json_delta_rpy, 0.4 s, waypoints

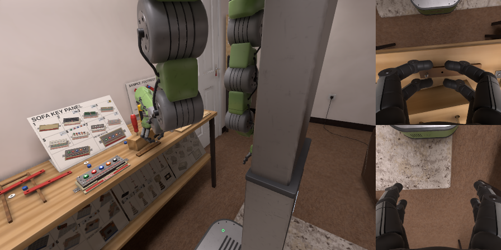R 66 -423 609, 0 0 -100, 100 -1 0, 126, tips 18 -74 147, 18 74 147, -18 74 147, -18 -74 147. L 501 -12 872, -4 1 -100, 10 99 0, 18, tips 18 17 131, 18 -17 130, -18 -17 131, -18 17 130. Base. Camera -181 475 1330, 60 -68 -43, -78 -62 -9

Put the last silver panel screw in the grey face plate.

{"right": {"position": {"x": 0.1, "y": 0.3, "z": 0.2}, "rotation": {"roll": -0.1, "pitch": 0.0, "yaw": 0.0}, "index": {"index_x": 0.0, "index_y": -0.1, "index_z": 0.0}, "middle": {"middle_x": 0.0, "middle_y": -0.1, "middle_z": 0.0}, "ring": {"ring_x": 0.0, "ring_y": 0.1, "ring_z": 0.0}}, "left": {"position": {"x": 7.0, "y": -29.4, "z": -3.1}, "rotation": {"roll": -0.2, "pitch": -0.4, "yaw": 5.5}, "thumb": {"thumb_x": 0.0, "thumb_y": 0.1, "thumb_z": 0.0}, "index": {"index_x": 0.0, "index_y": 0.8, "index_z": -0.1}, "middle": {"middle_x": 0.0, "middle_y": 0.4, "middle_z": -0.1}, "ring": {"ring_x": 0.0, "ring_y": 0.1, "ring_z": -0.1}}, "base": {"forward": 0.0, "left": 0.1, "turn_left": 0.0}}
